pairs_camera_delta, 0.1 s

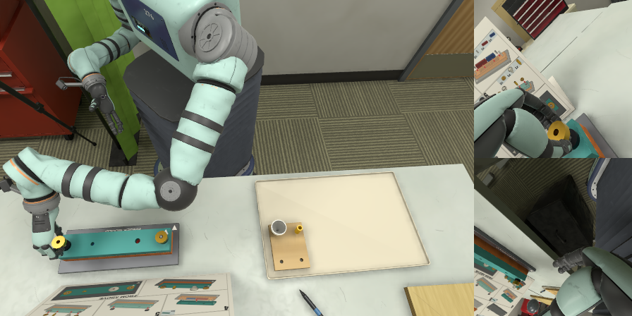R -374 -106 807, 33 68 -66, 38 55 75, 81, tips 13 -10 103, 18 89 104, 3 90 105. L -422 198 671, -7 52 85, -14 -85 50, 23, tips 13 -21 105, 17 -56 105, 3 -57 105. Base. Camera 792, 3 -50 -87

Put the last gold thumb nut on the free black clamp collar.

R: position x=+0 y=+0 z=+0 rotation rx=+0.0 ry=-0.1 rz=+0.1 | L: position x=+0 y=+1 z=+1 grip=-15 thumb thumb_x=+1 thumb_y=-10 thumb_z=-2 index index_x=+0 index_y=+7 index_z=-2 middle middle_x=+0 middle_y=+2 middle_z=-1 | base forward=+0 left=+0 turn_left=+0.0
